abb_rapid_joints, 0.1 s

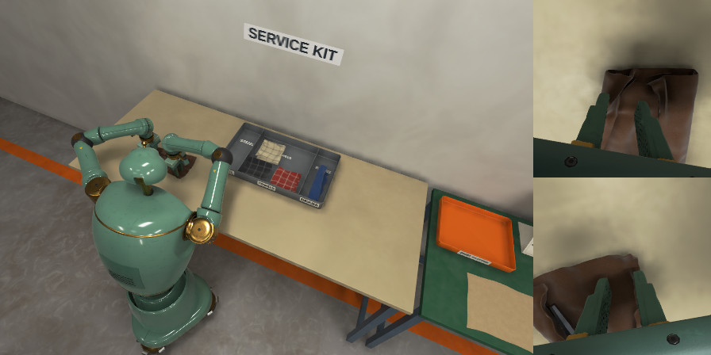R joints 133 -4 -103 90 142 -91 30, 456 88 41, 0 0 -100, -100 8 0, 26. L joints 114 59 -83 117 139 -122 0, 494 265 42, 0 0 -100, 98 -19 0, 29. Torso joints 149. Base. Camera -350 -621 1287, 60 17 -78, 36 -93 7
T_ROB_R: MoveAbsJ [133.3,-3.8,-103.5,90.2,142.2,-91.0,29.8], vmax, fine, tool0;
T_ROB_R: g_MoveTo 26.3;
T_ROB_L: MoveAbsJ [113.7,58.6,-83.2,116.8,139.3,-122.3,0.1], vmax, fine, tool0;
T_ROB_L: g_MoveTo 29.2;
Set_torso [148.9];
Set_base [0.0,0.0,0.0];

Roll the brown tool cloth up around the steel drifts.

T_ROB_R: MoveAbsJ [133.7,-4.3,-104.2,91.2,142.4,-90.2,32.3], vmax, fine, tool0;
T_ROB_L: MoveAbsJ [112.7,58.6,-82.9,117.2,138.9,-122.7,-2.9], vmax, fine, tool0;
Set_base [0.1,0.0,0.0];
